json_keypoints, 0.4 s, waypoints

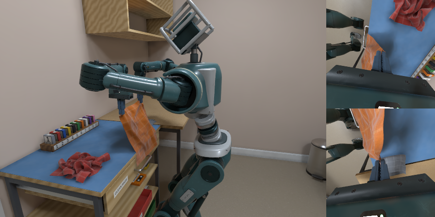R 383 -130 1014, 4 0 -100, 100 3 4, 3. L 369 123 1017, 4 0 -100, 100 4 4, 2. Base. Camera -139 973 1303, 31 -91 -27, -95 -31 -2
{"right": {"points": [378.1, -129.5, 1133.9, 371.1, -130.2, 1013.6, 394.4, -129.6, 1014.5]}, "left": {"points": [363.7, 123.1, 1136.7, 379.6, 123.7, 1017.3, 357.8, 122.9, 1016.4]}, "base": [0.0, 0.0, 0.000]}

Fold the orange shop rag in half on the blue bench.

{"right": {"points": [421.0, -128.1, 1103.0, 423.8, -128.8, 982.6, 443.7, -128.3, 984.7]}, "left": {"points": [406.1, 124.5, 1105.7, 430.0, 125.2, 987.6, 409.2, 124.5, 985.3]}}
